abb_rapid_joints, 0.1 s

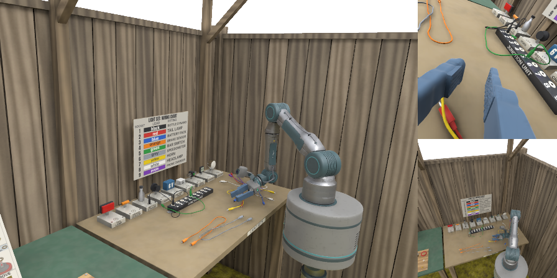R joints 34 57 126 94 69 -11, 484 -26 902, 55 75 -37, 83 -55 12, 34. Torso joints 257. Base. Camera -196 1503 1619, 48 -85 -23, -87 -50 5
MoveAbsJ [33.7,57.1,126.4,93.9,68.8,-11.1], vmax, fine, tool0;
g_MoveTo 33.7;
Set_torso [257.4];
Set_base [0.0,0.0,0.0];

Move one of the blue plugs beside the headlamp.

MoveAbsJ [35.8,57.8,116.4,78.3,69.6,-1.2], vmax, fine, tool0;
Set_base [-0.1,0.1,0.0];
